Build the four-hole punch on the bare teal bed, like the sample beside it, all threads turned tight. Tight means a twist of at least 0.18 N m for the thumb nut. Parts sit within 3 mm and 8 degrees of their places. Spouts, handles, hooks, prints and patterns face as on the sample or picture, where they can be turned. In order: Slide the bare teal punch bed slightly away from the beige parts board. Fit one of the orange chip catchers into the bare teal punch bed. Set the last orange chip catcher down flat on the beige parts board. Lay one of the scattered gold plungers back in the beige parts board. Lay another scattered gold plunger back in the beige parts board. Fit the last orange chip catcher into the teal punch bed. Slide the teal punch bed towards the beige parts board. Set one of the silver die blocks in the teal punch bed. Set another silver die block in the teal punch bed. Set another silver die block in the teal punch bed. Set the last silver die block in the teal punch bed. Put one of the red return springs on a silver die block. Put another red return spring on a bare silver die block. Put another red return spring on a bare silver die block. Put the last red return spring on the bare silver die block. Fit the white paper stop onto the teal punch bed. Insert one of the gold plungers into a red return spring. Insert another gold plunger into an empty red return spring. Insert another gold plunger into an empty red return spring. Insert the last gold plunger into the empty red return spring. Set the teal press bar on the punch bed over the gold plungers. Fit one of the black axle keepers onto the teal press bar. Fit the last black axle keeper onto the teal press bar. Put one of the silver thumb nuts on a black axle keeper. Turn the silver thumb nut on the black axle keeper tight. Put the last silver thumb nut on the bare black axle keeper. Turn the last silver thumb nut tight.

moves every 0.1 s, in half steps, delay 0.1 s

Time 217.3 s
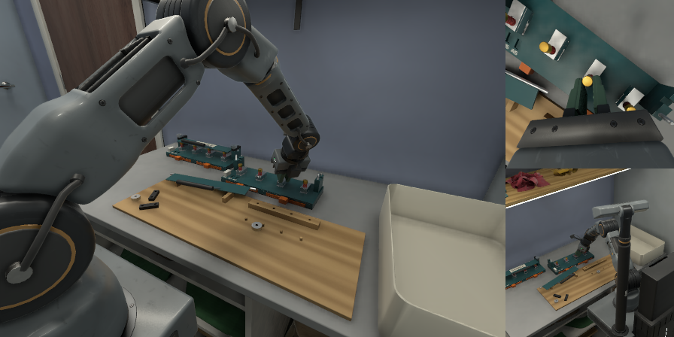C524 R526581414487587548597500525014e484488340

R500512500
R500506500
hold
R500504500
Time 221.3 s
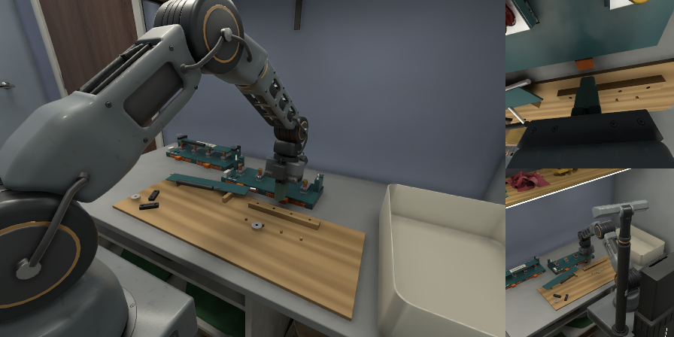C524 R521587390489598482586500448000e481490344

R502520504
R503512505
R503506505
R503500505
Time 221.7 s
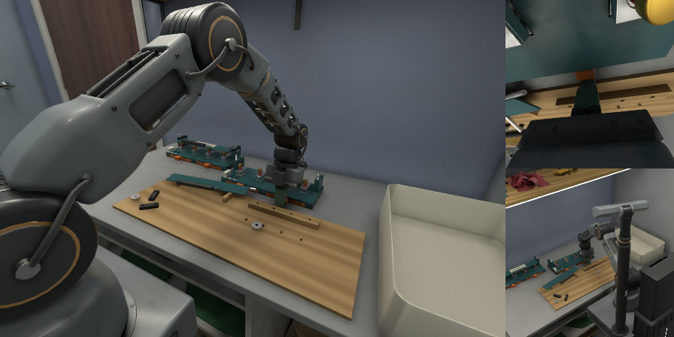C524 R522590391489598482586500448000e483493346

hold
hold
R497474500
R492448501501504498540
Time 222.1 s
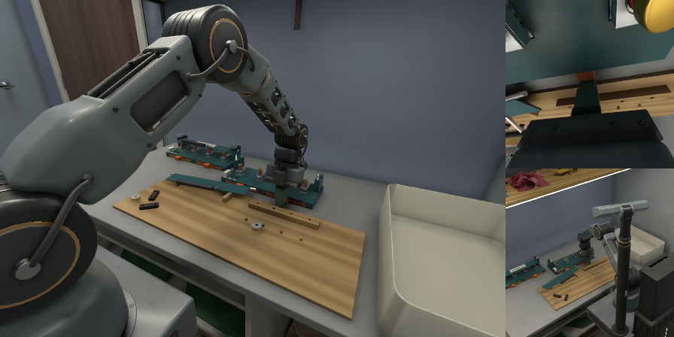C524 R522590391489598482586500448000e483493346

R462440513504526495540
R431450529505548494540
R411464539505560494540
R404478541505562494540
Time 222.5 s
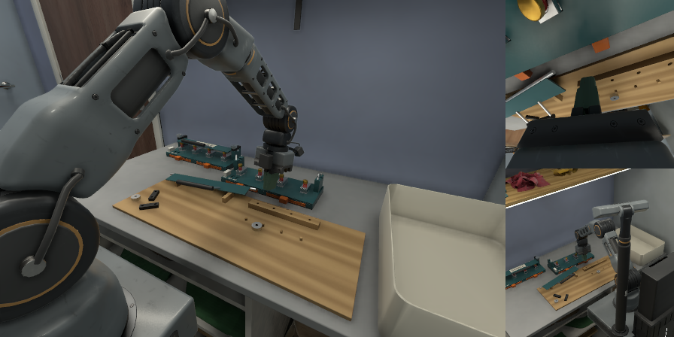C524 R511578395489599488571499429000e476485343

R401486542505560494540
R401490542505560491540
R401492542505562491540
R404492541503562492532
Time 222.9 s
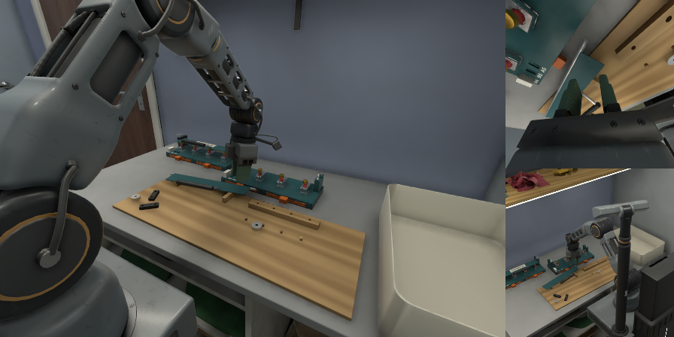C524 R490575405492600496532499405036e465479343

R404496541501562493500
R407504541499562492500
R428518530499560492500
R452526518499558492500
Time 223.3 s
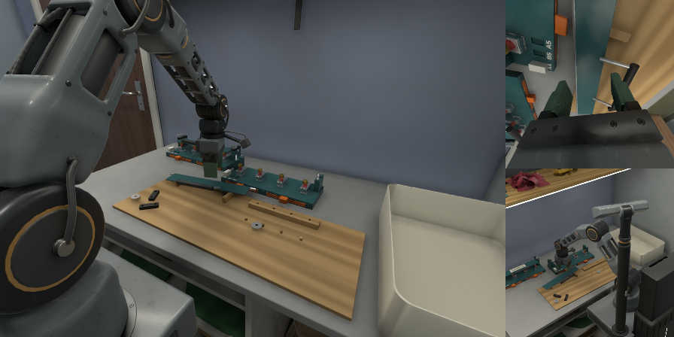C524 R470576413498600499486499401064e455478345

R478518508499536494500
hold
R502500501
hold
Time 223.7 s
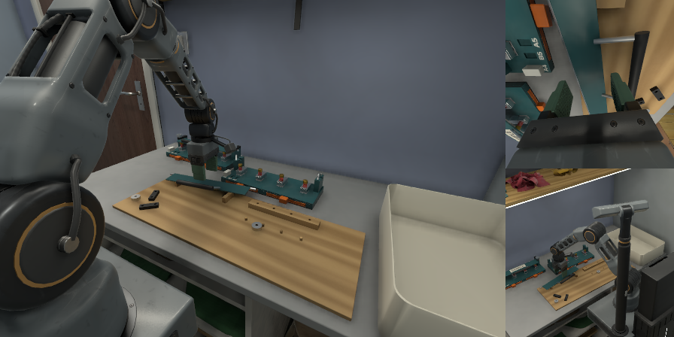C524 R465579415501600499465499406064e451479348

R500504500
R500514500502500501500
R502528501503500502500
R502536501503500502500
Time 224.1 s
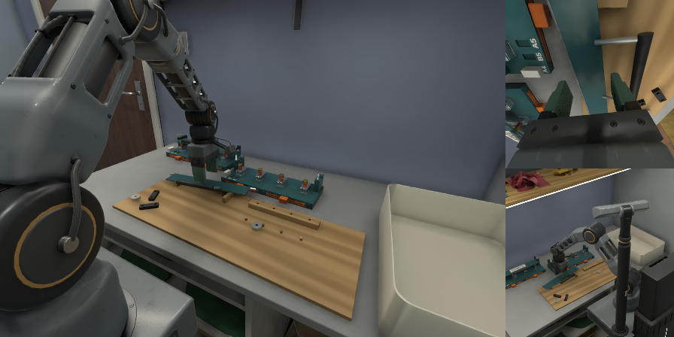C524 R465581415500600499465500406064e452480348

R502536501
R500530500
R500520500
R500512500
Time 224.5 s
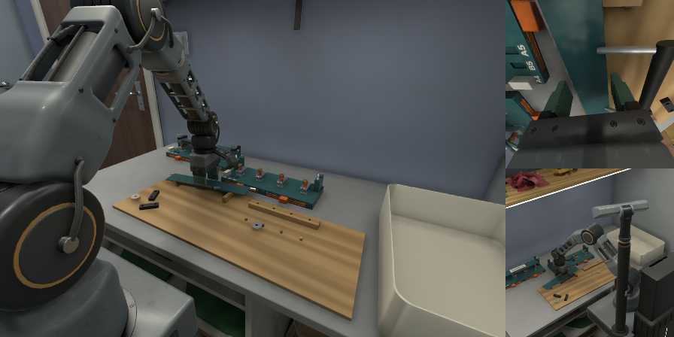C524 R465588416500600500465500406064e453483351

hold
hold
R500498500500500500480
hold
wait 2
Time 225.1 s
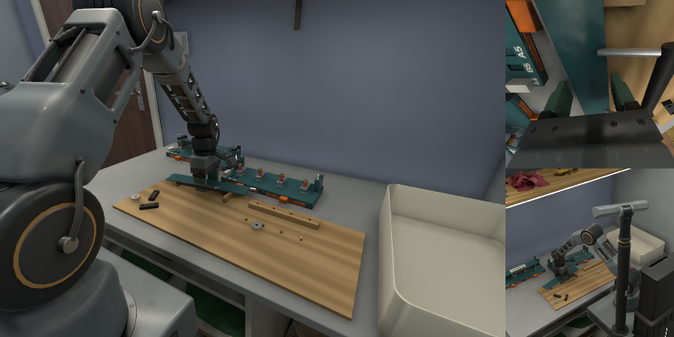C524 R465589416500600501465500406064e453483352

hold
hold
hold
hold
R500474500
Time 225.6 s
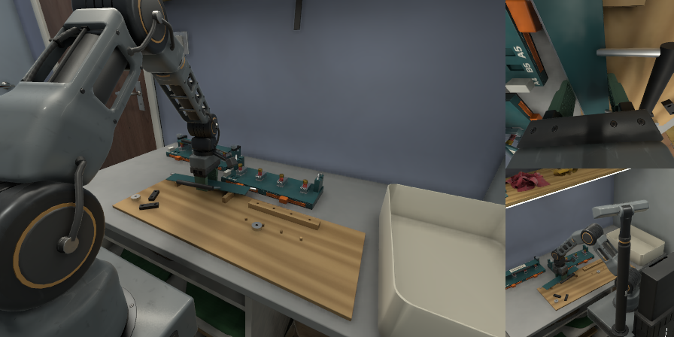C524 R465589416500600500465500406053e453483352

R500446500
R503414500
R512400501
R545414508500504500500
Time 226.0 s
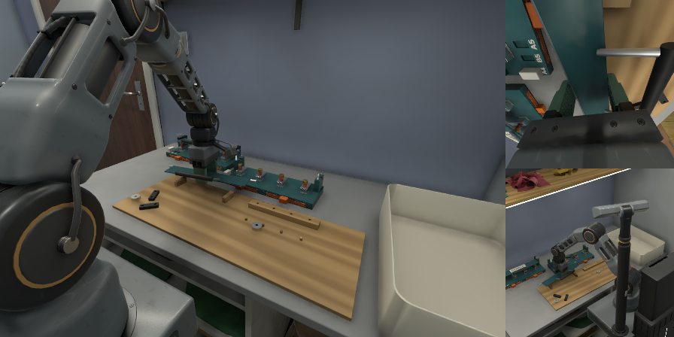C524 R466576416500600501465500406053e452477345

R581446510500508500500
R603476515500510500500
R610492516500510500500
R610500516498510499500
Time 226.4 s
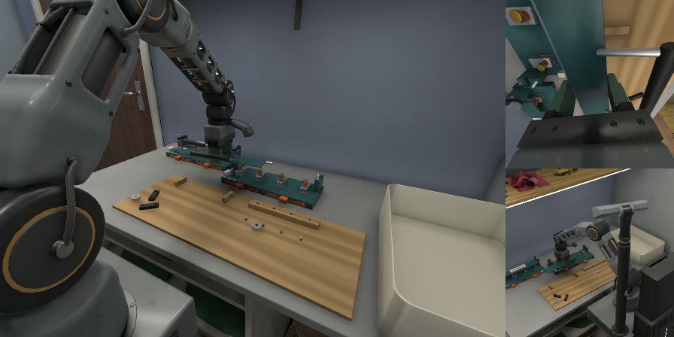C524 R481566418499600501461500408053e457478345

R610502516498510499500
R610504516501510498500
R604508513501510498500
R584516510500510500500
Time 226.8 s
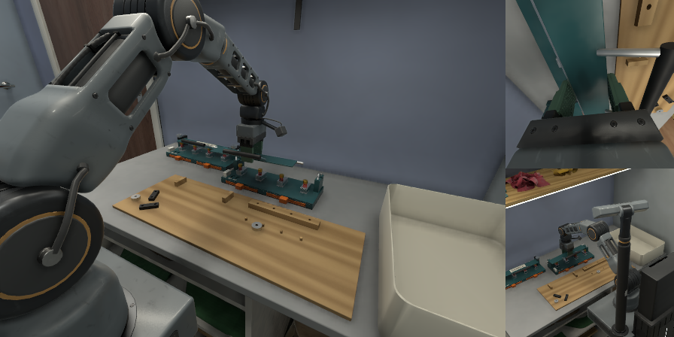C524 R504567421500600500454500411053e469487350

R555520508500510500500
R525514504
hold
R500496500
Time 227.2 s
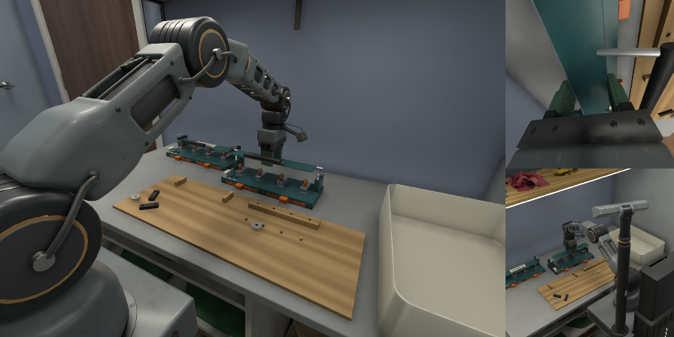C524 R518571422499600500448499414053e476495353

hold
R502498501
R504502508
R508508516
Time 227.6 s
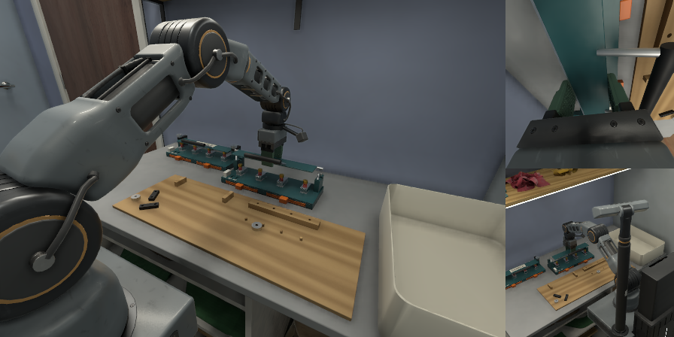C524 R518571422500600500448500414053e476496353

R509520515
R505526507
R502524501
R500518500
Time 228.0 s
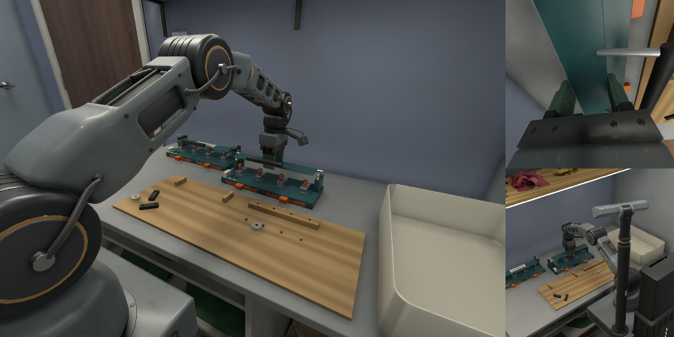C524 R519576425500600500448500414053e477501356

R500512500
R498510499
R500508500
R502506501
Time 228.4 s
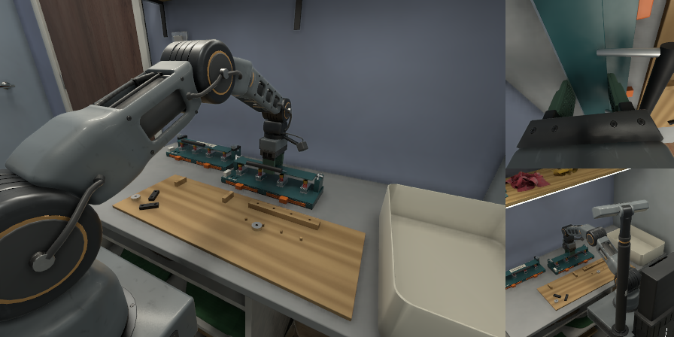C524 R519579425500600500448500414053e478502356

R502508501
R503506502
R503502502
R502500504
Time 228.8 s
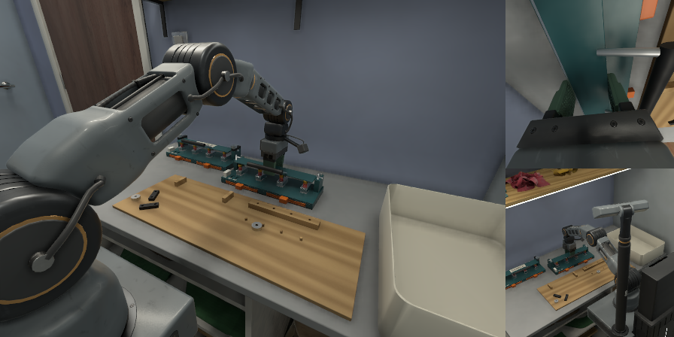C524 R520580425499600500448500414053e478503357

R500498503
R500500500
hold
hold
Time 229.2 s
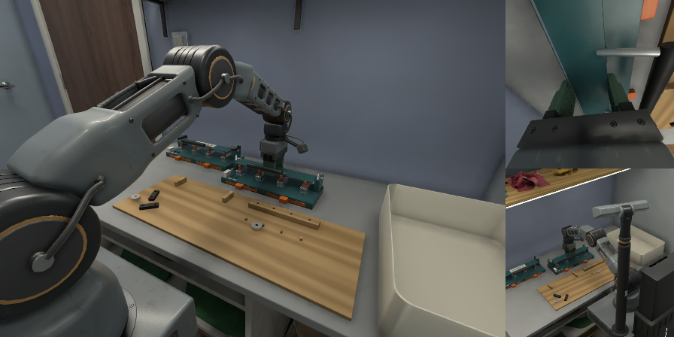C524 R520581426500600500448500414053e478504357

R500498500
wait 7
R500496500500500500510
R500500500500500500507
hold
